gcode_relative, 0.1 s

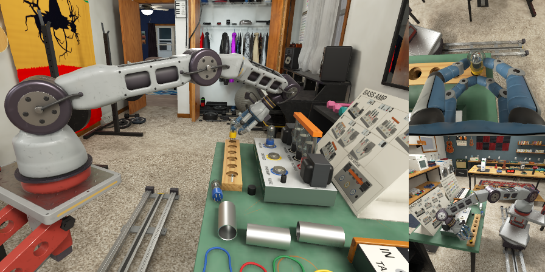R 878 -282 80, -24 66 -71, 94 35 1, 22, tips 18 -19 146, 18 19 146, -18 5 142, -18 -5 142. Camera -29 -609 391, 83 44 -34, 47 -88 1

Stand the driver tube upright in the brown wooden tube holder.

G91 G1 X-0.3 Y0.0 Z-5.0 A0.0 B0.0 C-1.0 S7.0
